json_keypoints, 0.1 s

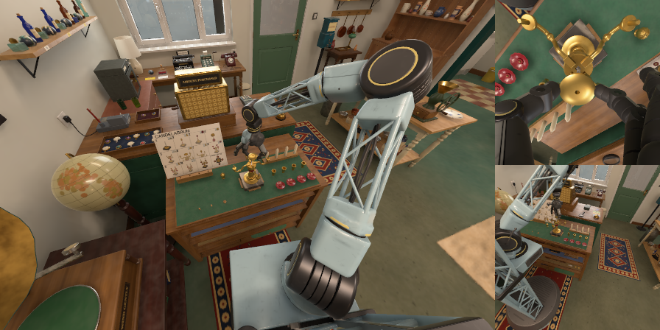R 660 71 244, 1 -1 -100, 57 82 0, 48, tips 0 -37 175, 30 95 176, 0 34 178, -30 100 174. Base. Head -8 49. Camera 17 192 909, 65 -9 -75, -14 -99 0
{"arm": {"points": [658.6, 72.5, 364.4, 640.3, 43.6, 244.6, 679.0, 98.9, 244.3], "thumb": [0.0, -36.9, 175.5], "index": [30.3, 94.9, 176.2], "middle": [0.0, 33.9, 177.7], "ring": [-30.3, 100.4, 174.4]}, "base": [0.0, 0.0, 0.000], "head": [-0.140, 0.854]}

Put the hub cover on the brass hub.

{"arm": {"points": [655.0, 75.1, 360.4, 641.0, 52.3, 240.6, 671.1, 95.3, 240.4], "thumb": [0.0, -24.7, 172.7], "index": [30.3, 95.1, 176.1], "middle": [0.0, 16.6, 173.0], "ring": [-30.3, 100.0, 174.6]}, "head": [-0.142, 0.854]}
